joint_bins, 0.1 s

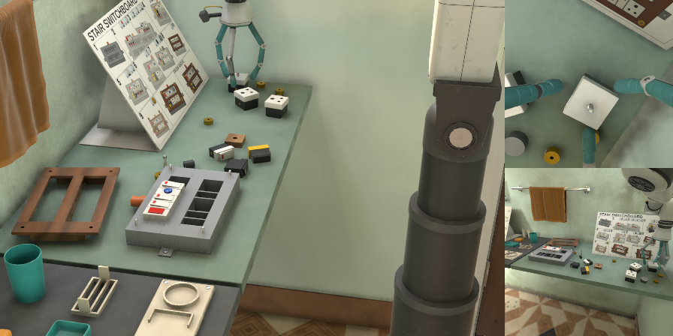R joints 45 57 -51 52 72 -75 80, 513 -680 39, 0 0 -100, -2 -100 0, 64, tips 0 -39 199, 33 19 199, -33 19 200. Torso joints 519. Base. Camera 88 1057 779, 19 -85 -49, -98 -21 -1

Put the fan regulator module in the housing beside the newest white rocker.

128 128 128 128 128 128 128 89 128 130 128 126 127 128 131 126 128 128 128 128 128
